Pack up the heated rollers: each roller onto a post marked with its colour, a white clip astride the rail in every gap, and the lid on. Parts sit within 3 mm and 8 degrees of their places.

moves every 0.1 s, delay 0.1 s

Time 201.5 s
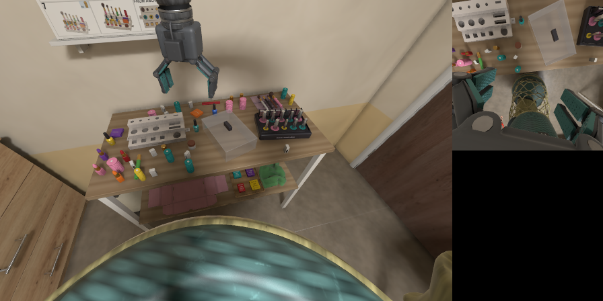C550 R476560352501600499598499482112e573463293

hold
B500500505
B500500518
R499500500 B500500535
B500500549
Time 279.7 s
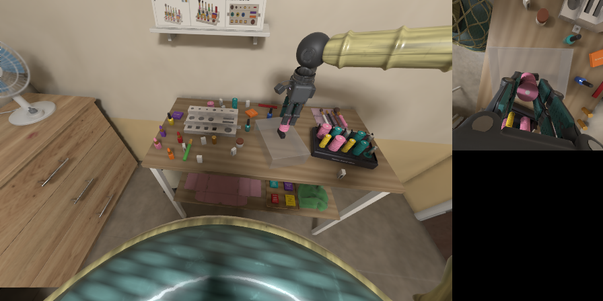C550 R563602377499600500511500599034e651521297

R555500502500505499500e524512471
R554499502500505499500e522512472
R554499501500505499500e520511472
R554499501500505499500e519512473
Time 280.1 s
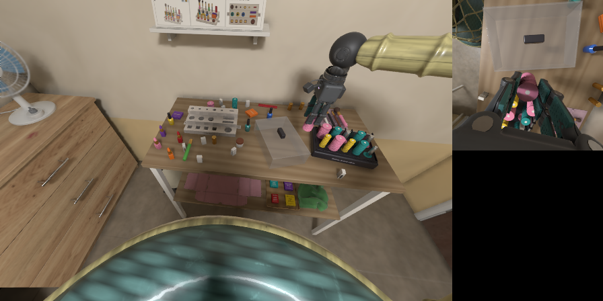C550 R587602377499600500519501598034e661526284

R554500501500504499500e517513475
R555500501500504499500e515512476
R552500501500504499500e513511478
R548500501500503499500e510510483
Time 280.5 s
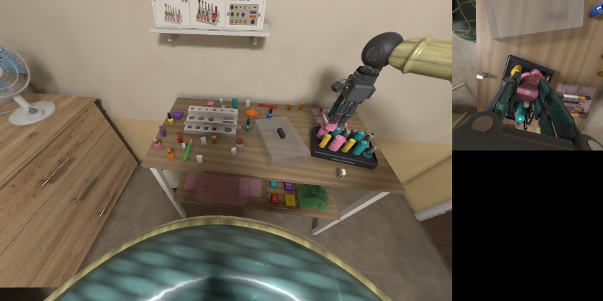C550 R611602377500600500526500597034e669532273

R540501501500502499500e507508488
R530503501e505507492
R518503501500501499500
R507503500
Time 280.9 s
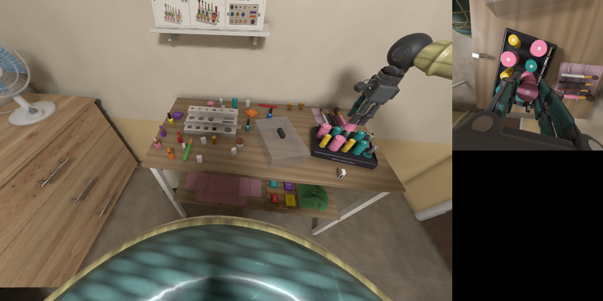C550 R629603378500600500529501596034e673536266

R500501500500500500500
hold
R499500500
hold
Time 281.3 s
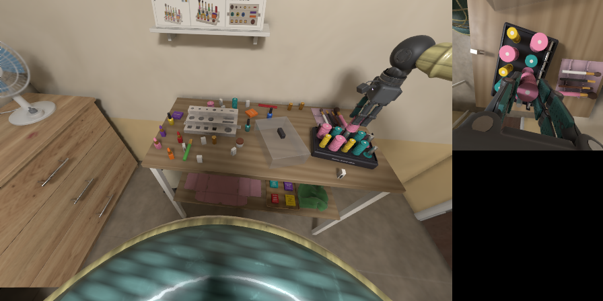C550 R631604378500600499529501596034e673537266

hold
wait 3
R498499501
hold
hold
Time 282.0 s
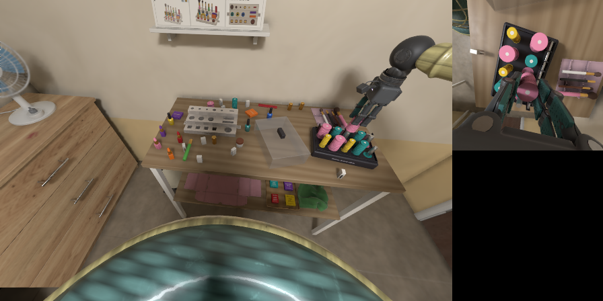C550 R631604378500600499529501596034e673537266

hold
R500504500
R499510500501500499500
R499513500
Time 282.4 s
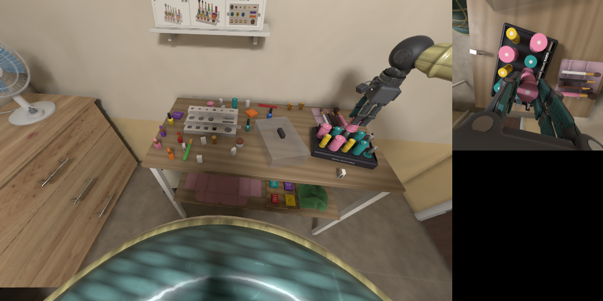C550 R631605378500600499529501596034e673537266

R499514499
R499520499
R499526500
R499525500e503511501
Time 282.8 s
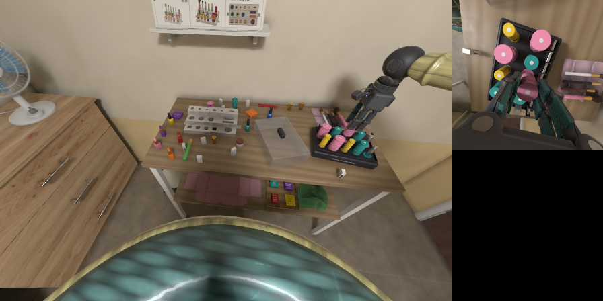C550 R631612378501600500529500596034e674538267

R499519500
R499511500
hold
hold
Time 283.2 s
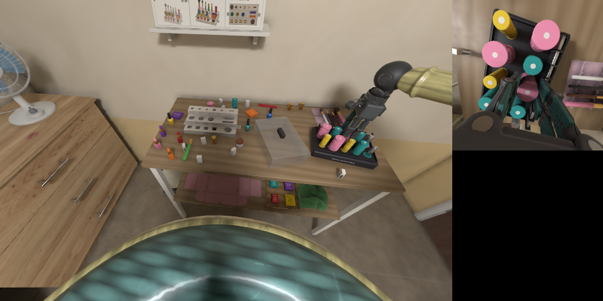C550 R631621378501600500529500596034e674542268

R499499500500500500512
hold
hold
hold
